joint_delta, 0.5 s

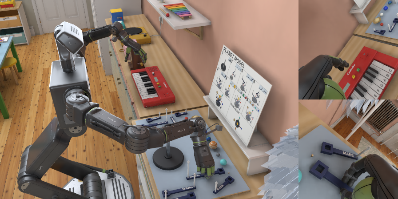R joints 79 50 -90 71 52 -93 113, 547 -470 803, 0 0 -100, 1 -100 0, 10, tips 16 34 123, 23 59 124, 6 59 124, -9 40 63, -21 39 57. L joints 110 85 -85 123 96 -74 16, 393 309 1025, 0 0 -100, -90 43 0, 96, tips 15 12 123, 24 -105 124, 6 -106 125, -10 -40 66, -22 -39 60. Torso joints 340. Base. Camera 137 -1320 1802, 17 82 -54, 97 -23 -5

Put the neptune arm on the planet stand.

R503510493523505495513490t500507498i500495499m500496498r500500494l500501496 L500499500499500500500500t500500500i499500500m500500500r500500501l500500500 B500500500
